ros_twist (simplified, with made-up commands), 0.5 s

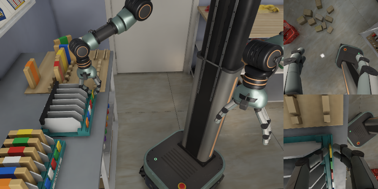R 398 -331 62, -8 3 -100, -80 60 9, 11, tips 0 -15 145, 12 13 147, -12 13 147. L 204 308 221, 16 16 -98, 21 -97 -12, 126, tips 0 75 145, 12 -74 147, -12 -74 147. Base. Camera 724 472 741, -47 -60 -65, -78 62 0

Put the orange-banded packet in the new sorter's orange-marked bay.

right_twist: {linear: {x: 0.001, y: 0.000, z: 0.044}, angular: {x: 0.00, y: 0.00, z: 0.00}}
right_gripper: {position: 0.014}
right_thumb: {thumb_x: 0.000, thumb_y: 0.000, thumb_z: 0.000}
right_index: {index_x: 0.000, index_y: 0.000, index_z: 0.000}
right_middle: {middle_x: 0.000, middle_y: 0.000, middle_z: 0.000}
left_twist: {linear: {x: 0.000, y: 0.000, z: 0.000}, angular: {x: 0.00, y: 0.00, z: 0.00}}
left_gripper: {position: 0.126}
left_thumb: {thumb_x: 0.000, thumb_y: 0.000, thumb_z: 0.000}
left_index: {index_x: 0.000, index_y: 0.000, index_z: 0.000}
left_middle: {middle_x: 0.000, middle_y: 0.000, middle_z: 0.000}
cmd_vel: {linear: {x: 0.000, y: 0.000}, angular: {z: 0.000}}
